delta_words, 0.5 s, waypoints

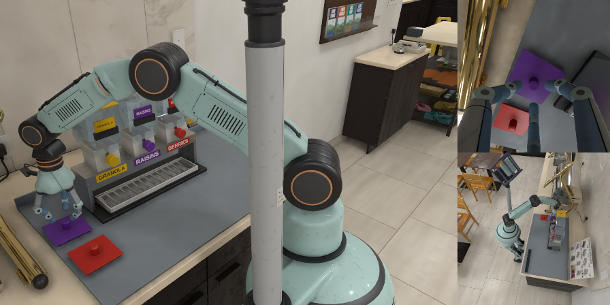R -439 628 785, 0 100 0, 74 0 68, 43, tips 0 -30 147, 25 15 146, -25 15 146. Base. Camera 698, 1 49 87, 100 -1 0

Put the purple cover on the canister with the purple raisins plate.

R left 1 down 23 tipaway 0 close 10t500505500i496498500m504498500 B500500500
